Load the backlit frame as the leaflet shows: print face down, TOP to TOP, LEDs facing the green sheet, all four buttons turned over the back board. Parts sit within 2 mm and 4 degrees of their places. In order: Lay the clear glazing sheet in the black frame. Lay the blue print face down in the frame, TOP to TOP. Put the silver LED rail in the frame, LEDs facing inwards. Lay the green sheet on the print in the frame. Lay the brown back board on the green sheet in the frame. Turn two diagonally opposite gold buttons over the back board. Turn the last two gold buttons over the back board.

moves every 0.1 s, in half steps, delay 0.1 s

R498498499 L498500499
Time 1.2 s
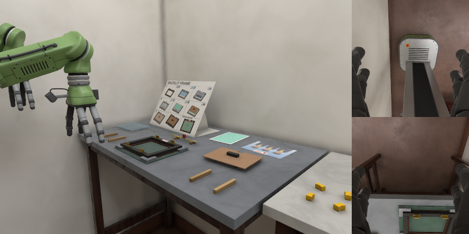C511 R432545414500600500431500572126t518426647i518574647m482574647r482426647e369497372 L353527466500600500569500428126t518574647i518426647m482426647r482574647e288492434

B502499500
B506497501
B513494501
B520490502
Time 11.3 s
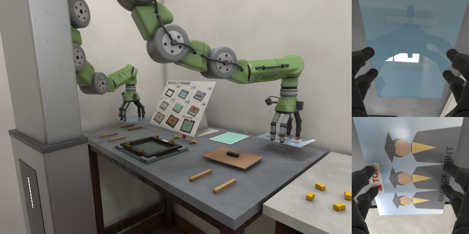C511 R606561459500600500579500562104t518440647i518560647m482560647r482439647e534493431 L438561571500600500573500568105t518560647i518440646m482440646r482562646e412509499

hold
hold
L504498483
L512498463
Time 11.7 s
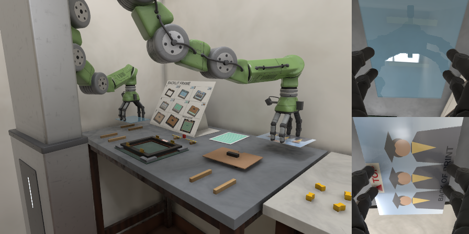C511 R606561459500600500579500562104t518440647i518560647m482560647r482439647e534493431 L438561570500600500573500568105t518560647i518440646m482440646r482562646e411510498

L523496434
L531496407500502500500
L539496385
L544496376
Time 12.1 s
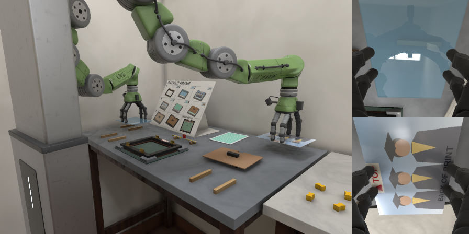C511 R606561459500600500579500562104t518440647i518560647m482560647r482439647e534494431 L445561552500600501574500568105t518560647i518440646m482440646r482562646e408512485

L543498373
R497498500 L543498373498502499500
L543498373
L545498372
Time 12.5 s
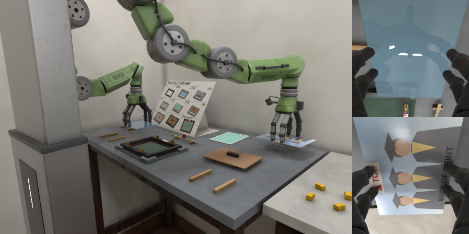C511 R606562459500600500579500562104t518440647i518560647m482560647r482439647e534493431 L453560529500600501574500567105t518560647i518440646m482440646r482562646e403513474

L545498372
L545496372496502499500
L545496372
L545498374
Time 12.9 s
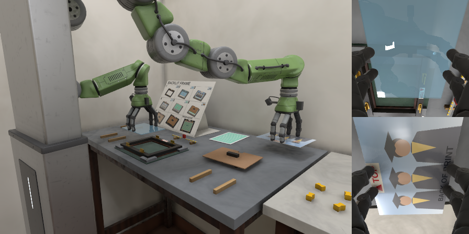C511 R606562459500600500579500562104t518440647i518560647m482560647r482439647e534493431 L464560499499600501575500567104t518560647i518440646m482440646r482562646e394514471

L542504385498502499500
L534514401
L523526431
L513534459
